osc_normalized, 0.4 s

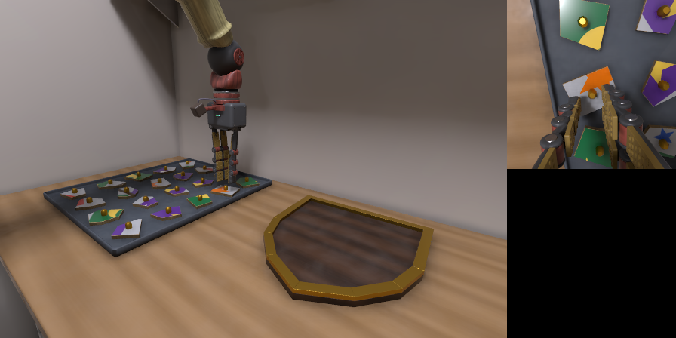R 691 -149 56, -1 0 -100, 34 94 0, 24. Base. Camera 127 -460 265, 88 37 -29, 39 -92 1

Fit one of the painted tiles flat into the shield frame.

[-0.002, 0.012, 0.000, 0.000, 0.000, 0.000, 0.63, 0.000, 0.000, 0.000]
